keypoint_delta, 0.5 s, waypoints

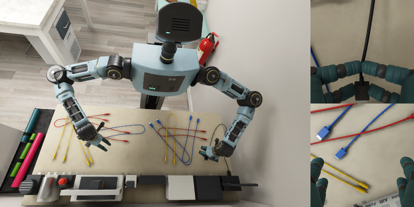R -227 883 181, 0 100 0, 90 0 -44, 112, tips 19 -66 131, 19 66 131, -19 66 131, -19 -66 131. L 470 953 130, -1 100 0, 91 0 -42, 0, tips 19 5 108, 19 -7 108, -19 -16 108, -19 15 107. Base. Camera 984, 11 88 46, 99 -13 0

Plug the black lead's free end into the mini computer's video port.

R500500500t500500500i500500500m500500500r500500500 L511481453504499502501500485t500490492i500515487m500517487r500483488 B500500500
